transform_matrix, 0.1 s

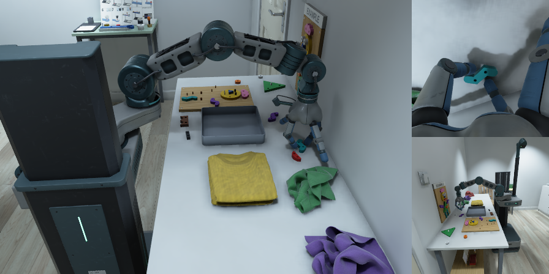R 117 -639 21, 0 0 -100, 29 -96 0, 28, tips 0 -24 158, 124 0 139, 0 23 157, -124 0 138. Base. Camera -801 -298 644, 84 -2 -54, -4 -100 -3
matrix: 0.957 0.289 0.001 0.117 0.289 -0.957 -0.003 -0.639 0.001 0.003 -1.000 0.021; gripper: 0.028; thumb: 0.000 -0.024 0.158; index: 0.124 0.000 0.139; middle: 0.000 0.023 0.157; ring: -0.124 0.000 0.138
base: 0.000 0.000 0.000

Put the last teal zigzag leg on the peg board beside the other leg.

matrix: 0.957 0.289 0.001 0.117 0.289 -0.957 -0.004 -0.639 0.000 0.004 -1.000 0.018; index: 0.124 0.000 0.138; middle: 0.000 0.024 0.157
